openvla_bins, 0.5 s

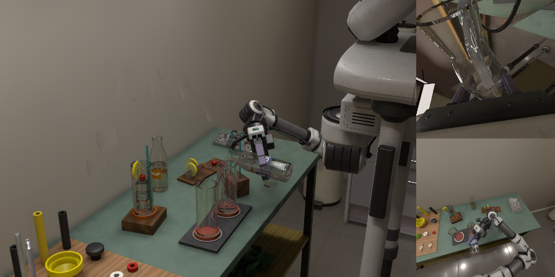R 159 88 1495, 10 75 -65, 20 63 75, 58. Base. Camera 1701, -1 -92 -39

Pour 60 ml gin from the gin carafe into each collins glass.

128 134 131 138 121 145 112 128 128 128
